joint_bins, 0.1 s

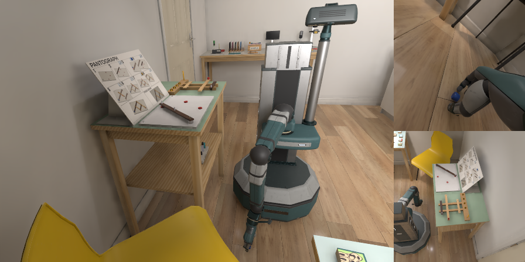R joints 22 101 87 -45 0, 463 -148 15, 0 0 -100, 92 -38 0, 21, tips 15 22 124, 15 72 125, 6 44 74. Torso joints 194. Base. Camera 1270 -175 1174, -86 -25 -46, -24 97 -7

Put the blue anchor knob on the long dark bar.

128 128 128 128 128 39 128 130 128 128 126 128 128 128 128 128 128 128 128
